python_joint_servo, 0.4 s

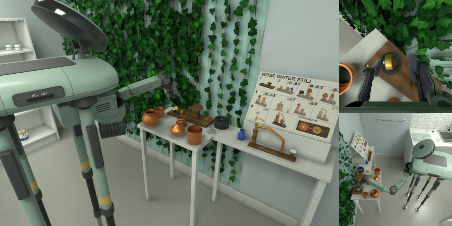R joints -73 86 79 85 111 71 -71, 852 340 112, 54 16 -83, 74 -55 37, 64. Torso joints 592. Base. Camera -50 -824 724, 52 73 -44, 81 -59 -2
arm.servo_j([-1.270, 1.498, 1.374, 1.477, 1.945, 1.230, -1.238])
arm.gripper.move(0.064)
torso.move(0.592)
base.move(0.000, 0.000, 0.000)

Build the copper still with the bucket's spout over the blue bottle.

arm.servo_j([-1.238, 1.487, 1.321, 1.385, 1.860, 1.311, -1.423])
